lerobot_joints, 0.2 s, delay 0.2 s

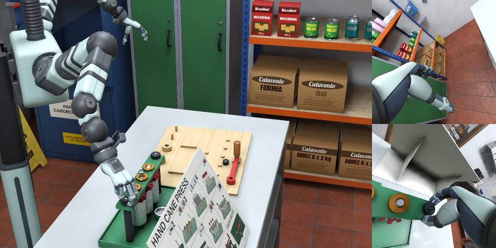R joints 140 41 -94 94 -47 4 10, 163 -731 164, 1 -1 -100, 36 -93 1, 37, tips 13 15 104, 20 64 105, 5 64 105, -8 34 55. L joints 151 54 44 119 60 0 -31, 489 275 247, 0 0 -100, -100 0 0, 81, tips 13 10 103, 18 -89 104, 3 -89 105, -11 -90 102. Torso joints 786. Base. Camera -88 -1901 1013, 31 83 -47, 93 -36 -3
{"right_j1.pos": 139.7, "right_j2.pos": 41.3, "right_j3.pos": -94.0, "right_j4.pos": 93.7, "right_j5.pos": -47.1, "right_j6.pos": 4.1, "right_j7.pos": 10.2, "right_grip.pos": 45, "right_thumb_x.pos": 12.7, "right_thumb_y.pos": 14.6, "right_thumb_z.pos": 104.4, "right_index_x.pos": 19.9, "right_index_y.pos": 63.8, "right_index_z.pos": 105.2, "right_middle_x.pos": 5.5, "right_middle_y.pos": 63.8, "right_middle_z.pos": 105.1, "right_ring_x.pos": -8.3, "right_ring_y.pos": 33.6, "right_ring_z.pos": 55.2, "left_j1.pos": 150.9, "left_j2.pos": 53.6, "left_j3.pos": 43.6, "left_j4.pos": 118.5, "left_j5.pos": 60.1, "left_j6.pos": -0.2, "left_j7.pos": -30.8, "left_grip.pos": 100, "left_thumb_x.pos": 12.6, "left_thumb_y.pos": 10.3, "left_thumb_z.pos": 103.3, "left_index_x.pos": 17.7, "left_index_y.pos": -89.0, "left_index_z.pos": 104.3, "left_middle_x.pos": 3.4, "left_middle_y.pos": -89.5, "left_middle_z.pos": 105.3, "left_ring_x.pos": -10.6, "left_ring_y.pos": -90.1, "left_ring_z.pos": 102.1, "t1.pos": 785.7, "forward.pos": 0.0, "left.pos": 0.0, "turn_left.pos": 0.0}

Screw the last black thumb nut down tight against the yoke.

{"right_j1.pos": 149.9, "right_j2.pos": 55.4, "right_j3.pos": -104.1, "right_j4.pos": 73.7, "right_j5.pos": -70.5, "right_j6.pos": -3.4, "right_j7.pos": -15.7, "right_grip.pos": 30, "right_thumb_x.pos": 12.8, "right_thumb_y.pos": 21.0, "right_thumb_z.pos": 104.4, "right_index_x.pos": 19.9, "right_index_y.pos": 56.4, "right_index_z.pos": 105.2, "right_middle_x.pos": 5.5, "right_middle_y.pos": 56.4, "right_middle_z.pos": 105.1, "right_ring_x.pos": -8.3, "right_ring_y.pos": 33.6, "right_ring_z.pos": 55.3, "left_j1.pos": 150.6, "left_j2.pos": 53.5, "left_j3.pos": 43.5, "left_j4.pos": 118.0, "left_j5.pos": 59.8, "left_j6.pos": -0.2, "left_j7.pos": -31.1, "left_grip.pos": 100, "left_thumb_x.pos": 12.6, "left_thumb_y.pos": 10.3, "left_thumb_z.pos": 103.3, "left_index_x.pos": 17.7, "left_index_y.pos": -89.0, "left_index_z.pos": 104.3, "left_middle_x.pos": 3.4, "left_middle_y.pos": -89.5, "left_middle_z.pos": 105.3, "left_ring_x.pos": -10.6, "left_ring_y.pos": -90.1, "left_ring_z.pos": 102.1, "t1.pos": 785.7, "forward.pos": 0.1, "left.pos": 0.1, "turn_left.pos": 0.0}
